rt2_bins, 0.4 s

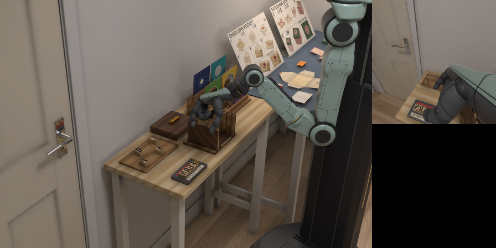R 425 -300 194, 54 13 -83, 24 -97 0, 38, tips 19 17 148, 20 95 150, 7 52 89, -13 48 79. Base. Camera 1650 863 1181, -60 -62 -50, -72 70 1

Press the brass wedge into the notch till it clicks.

1 128 128 128 128 128 128 170 128 128 128 128 128 128 128 128 128 128 128 128 128 128 128
